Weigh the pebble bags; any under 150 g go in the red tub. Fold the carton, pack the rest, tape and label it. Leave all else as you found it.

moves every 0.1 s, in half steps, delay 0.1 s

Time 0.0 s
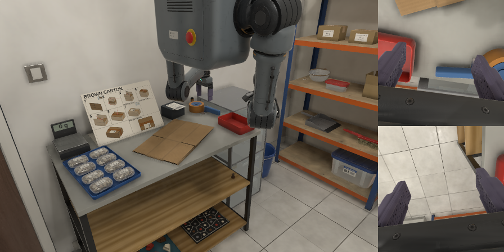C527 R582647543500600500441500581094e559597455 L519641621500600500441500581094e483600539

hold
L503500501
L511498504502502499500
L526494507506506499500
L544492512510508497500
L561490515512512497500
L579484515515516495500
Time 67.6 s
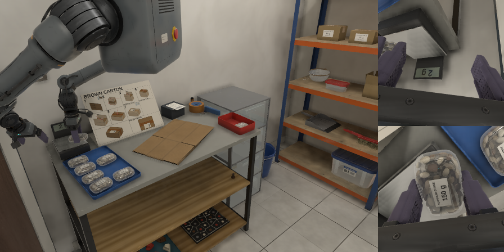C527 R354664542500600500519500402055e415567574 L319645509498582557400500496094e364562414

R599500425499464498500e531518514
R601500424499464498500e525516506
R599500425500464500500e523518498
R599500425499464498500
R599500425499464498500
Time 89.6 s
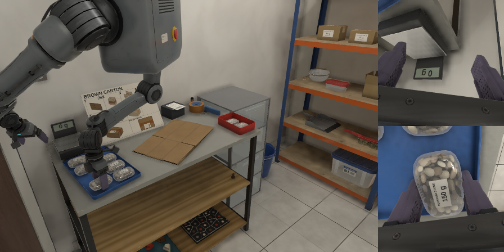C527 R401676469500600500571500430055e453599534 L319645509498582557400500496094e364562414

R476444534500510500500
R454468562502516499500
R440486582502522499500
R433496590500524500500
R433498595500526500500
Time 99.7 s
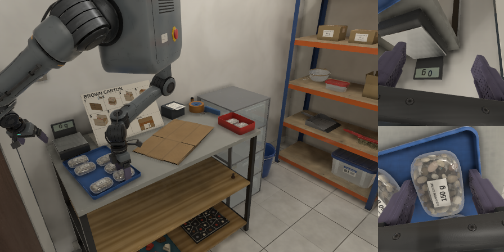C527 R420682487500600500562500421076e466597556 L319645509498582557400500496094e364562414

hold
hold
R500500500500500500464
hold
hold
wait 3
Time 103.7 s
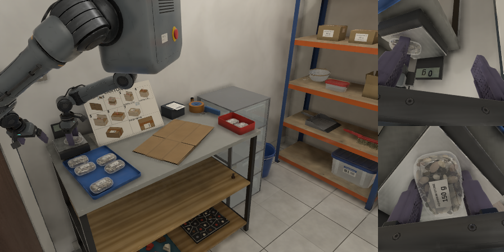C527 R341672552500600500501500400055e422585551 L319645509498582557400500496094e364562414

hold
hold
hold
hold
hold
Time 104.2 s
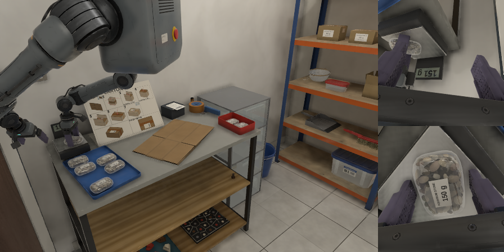C527 R341672552500600500501500400076e422585551 L319645509498582557400500496094e364562414

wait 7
R500500500500500500464
hold
hold
hold
hold
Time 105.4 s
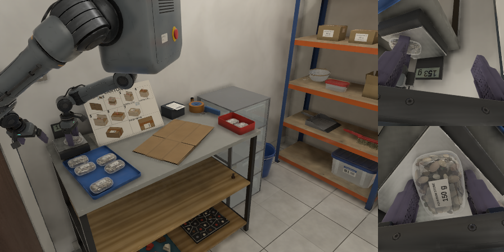C527 R341672552500600500501500400060e422585551 L319645509498582557400500496094e364562414

hold
R505486496500498500500
R514458487500496500500
R533452471500492500500
R562472450500486500500
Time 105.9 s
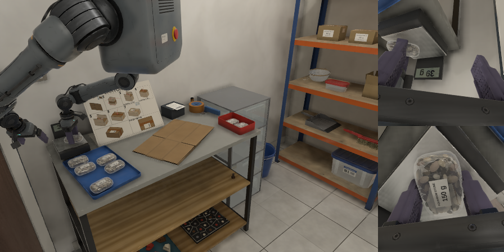C527 R342667551500600500503500400055e425587550 L319645509498582557400500496094e364562414

R585492432499480498500
R595500425499478498500
R593500426500480500500
R592500424500478500500
R594500423499478498500
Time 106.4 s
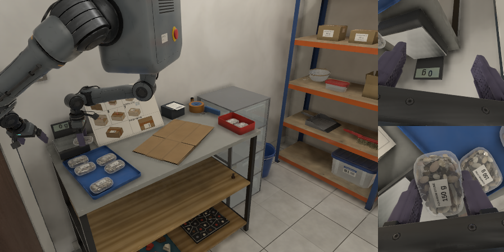C527 R364664533499600500520500402055e447598539 L319645509498582557400500496094e364562414

R594502423499478498500
R592502424499478498500
R591500427500478500500
R591500427500478500500
R593500426499478498500
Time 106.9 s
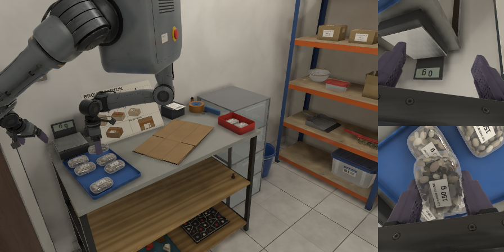C527 R389664512499600500540500409055e470601533 L319645509498582557400500496094e364562414

R592500424499478498500
R592500424500480500500
R580510432500482500500
R563524447499484498500e479498548
R541546465497490499500
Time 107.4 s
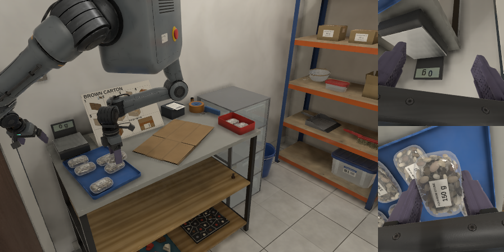C527 R415664492499600501558501418055e480599543 L319645509498582557400500496094e364562414

R519566484497496499500
R504570500
R496558502
R496536502500500500500
R496514502
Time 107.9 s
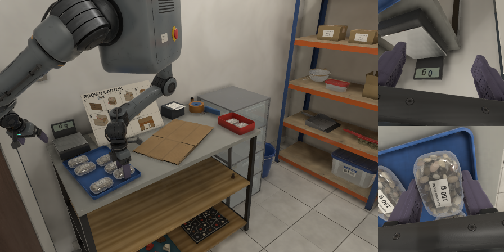C527 R421680487500600500562500421055e466597555 L319645509498582557400500496094e364562414

hold
hold
hold
hold
R500500500500500500521 L535512463494524510460
L572524423489548519460
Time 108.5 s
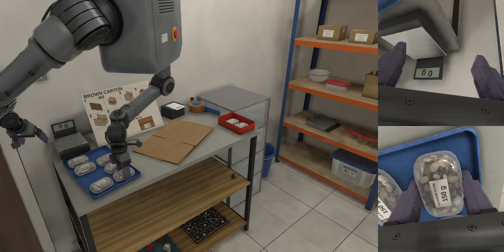C527 R420682488500600500562500421055e465597556 L320645508498582557400499498094e364562414

L585530405488556521460
L583528411486558522500
L582528413486558522500
R500496500 L581528410488556521460
R499466498 L580530408488556521460
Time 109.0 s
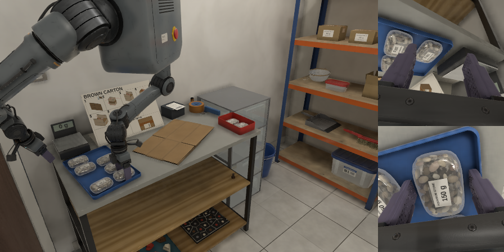C527 R420682488500600500562500421076e465597556 L343653483507589545416481551060e366561393

R497438504499496503500 L579528411486556522460e511480444
R491440518499482507500 L582528412486556522462e510478448
R482458531497466512500 L578528413486556522500
R469474542494454521500 L577528412486556522500
R467486551492444524500 L575526412488556521500
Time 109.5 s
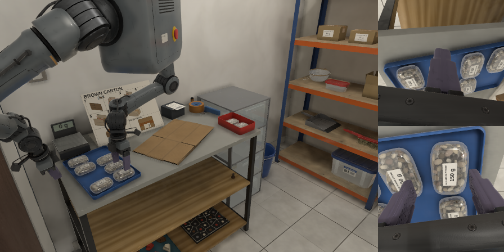C527 R417669491493600497575503434076e470596559 L365661458506596528460476589000e370556377

R467490556492440524500 L576526414488558521500
R470490552492440524500 L573526418487554520500
R470490552491438527500 L546516449492532511500
R468490553491438527500 L513504485497510504500
R466490554491438527500 L498500501
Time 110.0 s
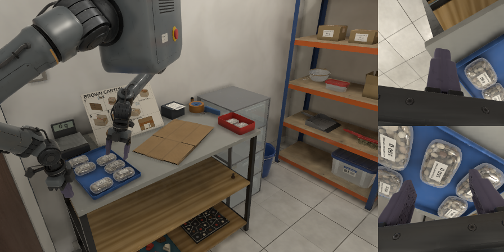C527 R409666506476595480596521485076e456578589 L382667439501598518504482598000e376554365

R469490551491440527500
R473490549491440527500e501446544
R473490549490438525500
R472488552492438524500
R473488551493440526500
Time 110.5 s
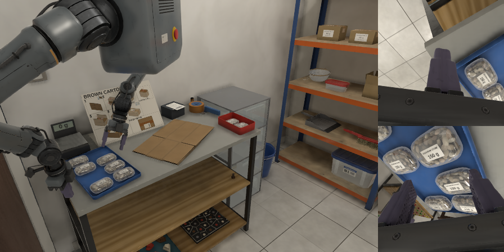C527 R400663520473585456581545536076e456563602 L381667439501598517504483598000e376554365

R475490550491440527500
R478490551490440525500
R476488552492440524500
R475488550493438526500
R478490551491438527500
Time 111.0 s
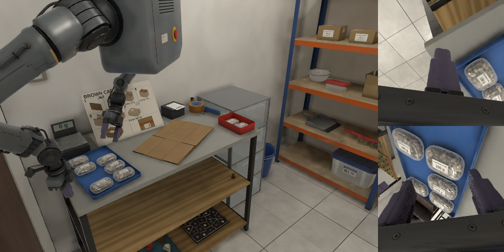C527 R394660535485575436536565568076e452555606 L382667439501598517504483598000e376554365

R480492550491444522500
R488494530495466513500
hold
R504502498500498500500
hold
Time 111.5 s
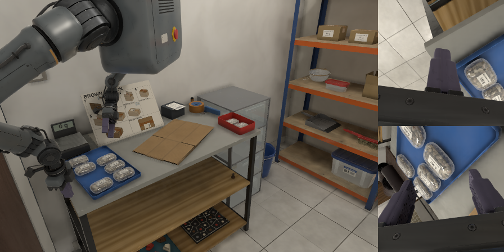C527 R390659543497571429503571571076e443552605 L382667439501598517504483598000e376554365

hold
hold
B497495495
B492487488
B486477479
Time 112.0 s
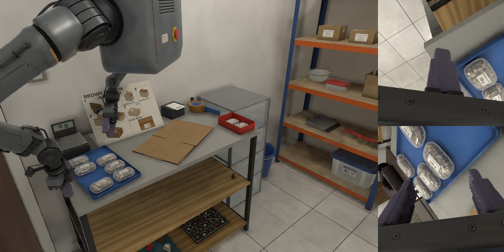C527 R392659544496570429503571570076e444552606 L382667441501599517505483598000e376554366

B480469471
R502500504 B475461464
B471455458
B468451454
B465448451
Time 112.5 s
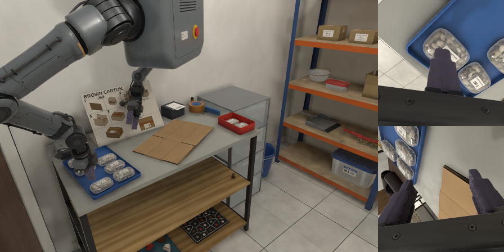C527 R421659569487571430513571569076e477552621 L398667467503598517518483597000e381554391

B464447450
B464447449
B466448451
B468451454
B471456458
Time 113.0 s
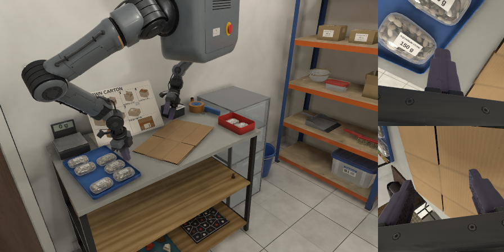C527 R469659597474571434526571566076e533552637 L427667502507598516536483592000e395554429

B475462463
B480469470
B485477478
B491485486
R496500497
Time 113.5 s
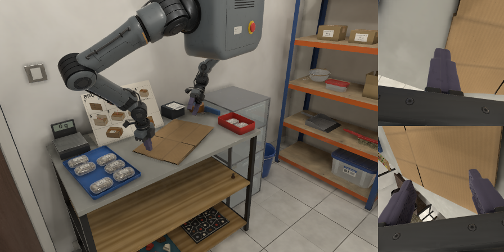C527 R500659608466571438534571562076e573552641 L447667519509598515547483587000e409554453

hold
hold
hold
hold
hold
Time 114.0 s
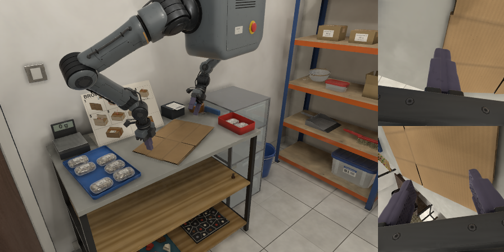C527 R501659608466571438534571562076e575552641 L447667519509598515547483587000e410554455

hold
R493524512500502500518 L500528500500502500500
R486548522 L500556500
R489554514 L500562500500502500500
R497548504 L499558503
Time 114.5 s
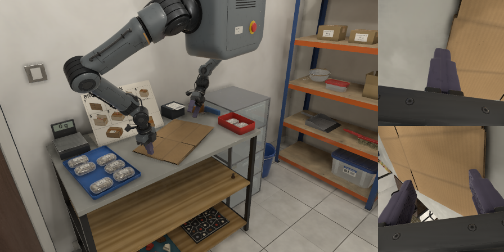C527 R499665612465570438534571562076e572555640 L447675520509599515548483586000e411557457

R502538499 L501546502
R501526502 L503532501
R500514500 L498516501
L500508500
hold
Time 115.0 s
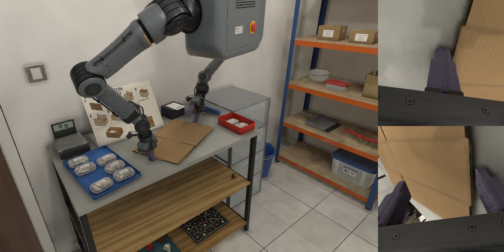C527 R499673611465570438534571562094e566561637 L447683520509598515548483586000e414563461

hold
hold
R497498493 L503504505
R493498486 L506498513
R492498484 L510498520
R492498488 L511498517
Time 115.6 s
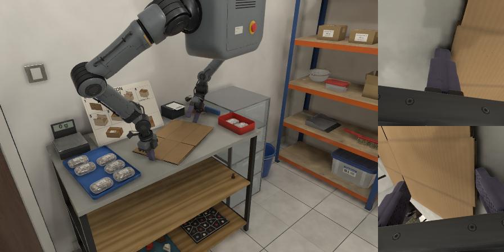C527 R498673609466571438535571562094e566561637 L448683521508599515548483586000e414563461

R492498488 L509498514
R494496487
R494488487496500502500
R494482487
R493474486498500501500
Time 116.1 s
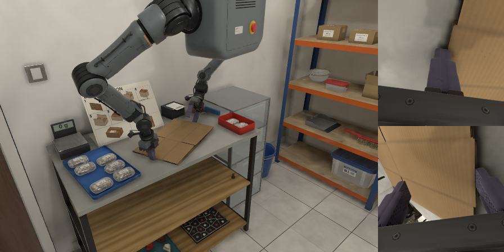C527 R498671609466572440536569563094e567560637 L448683522508599514548484586000e414563463

R492466484500500500500
R489458481502500499500 L504498509
R488450479505500497500 L503500505
R484438472507500497500 L502500504
R482434467509500496500 L501498502
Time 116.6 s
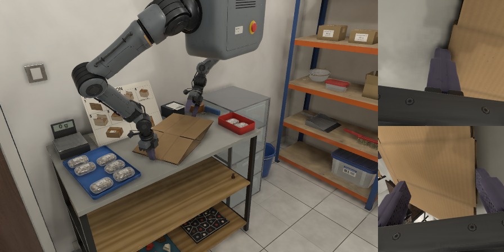C527 R496660607469578445539563567094e572554640 L448683522508599514548484586000e414563462

R485458474
R491486486498498501500
hold
hold
R487472473504500498500
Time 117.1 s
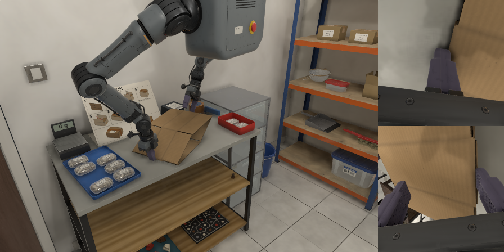C527 R494653604471581449540559570094e574550642 L448683521508599514548484586000e414563462

R474446450513500494500 L503498505504500498500
R466440439514500493500 L502498504509500496500
R463448433510500493500 L502498504514500491500
R459456429508500494500e441498502 L501496502523500487500
R457464425507500497500e435502498 L501494502530500483500
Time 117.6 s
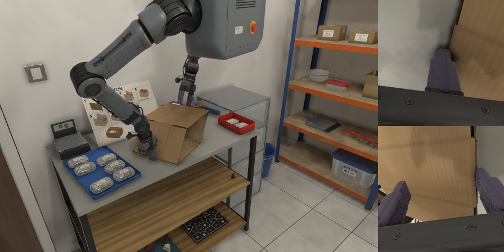C527 R487640591477588459544547576094e568547644 L448683521513597521548475584000e414562459

R457470421500500500500 L501494502535500481500
R455476417491500504500 L501492502537500480500
R455482415477498513500 L501490497535500481500
R458486418463498520500 L498490496532500483500
R472494447450500529500 L498492496523500487500
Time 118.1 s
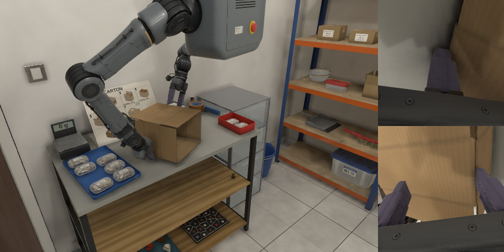C527 R475631570473584452541554573093e554550642 L448681521529582550540442571000e416561447

R490498478439502534500 L498494496514500493500
R506502508437502535500 L501496497509500496500
R513506523436500538500
R516526532436500538500 L498498501502500499500
R520552537441500533500 L500498500504500498500
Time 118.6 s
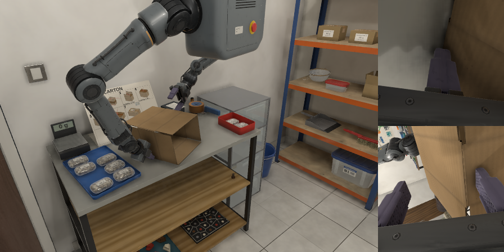C527 R474631568454535418517594530094e569560637 L448680521533574558536433565000e418561444

R521572534457502525500 L499496498507500497500
R518582527473502518500 L499488498511500495500
R515576522485500510500 L500472500524500486500e504498489
R511562517493500503500 L501456502538498477500
R508542512 L502440504549498472500
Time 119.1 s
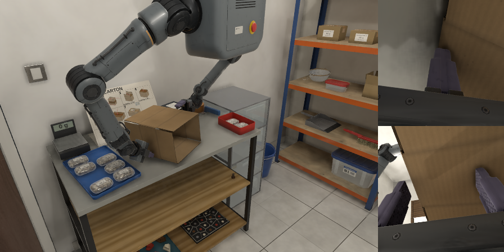C527 R479650577451500413500600500093e560576624 L448675521539562569530421554000e418561442

R507528505 L503428507556500469500
R504516505 L504420509559500467500
L504422509557500470500
R499502498 L509454509542500477500
R495496494498500496500 L507480510523500484500
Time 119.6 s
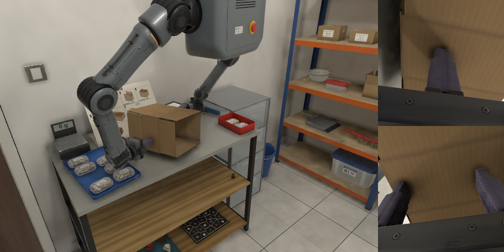C527 R481655579451500413500600500094e555579620 L448656522549509587505400508000e427569438

R490470494492502484500 L503466510502496477500
R489442496485504469500 L492442506484494468500
R486434498479506457500 L487436502475494457500
R486442498473508449500 L485444501471492450500
R486452498472508447500 L488454499468492449500
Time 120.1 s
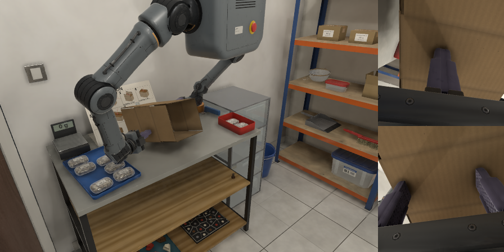C527 R478644578448502415527595486094e563576625 L447643523546501589474405515000e428566432

R486462498474506446500 L488464499467494449500
R484474499474506446500 L485474501467494449500
R484484499474506446500 L485484501467494449500
R485496496474504446500 L487496500468496447500
R483506497474502446500 L485506501468498447500
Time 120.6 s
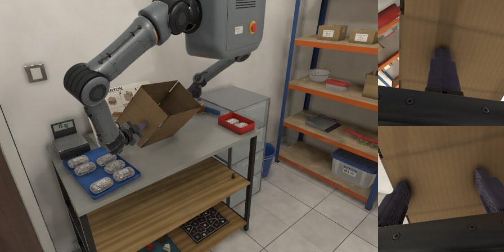C527 R474636578445509417568562462094e571575626 L443636522543509590432438538000e427556424

R481518498472502447500 L485518501467498449500
R483528497472502447500 L485528501468500451500e494512516
R485538496474500450500 L487538500470500452500e496522524
R486542498476500456500 L487542502475500457500
R490538498486500471500 L494540501484500472500
